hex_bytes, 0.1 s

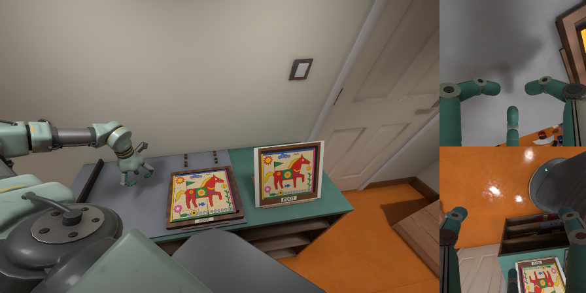R 453 319 -76, 0 100 0, -85 0 52, 142, tips 0 -82 147, 71 41 147, -71 41 147. L -348 570 420, 0 100 0, 99 0 16, 40, tips 0 28 133, 24 -14 133, -24 -14 132. Base. Camera 1417, 0 68 74, 100 0 0

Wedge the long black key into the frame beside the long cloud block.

8008008008008008000008008008008008008008008008008516B38037F87FA801B88800800800800800800800800800800800800
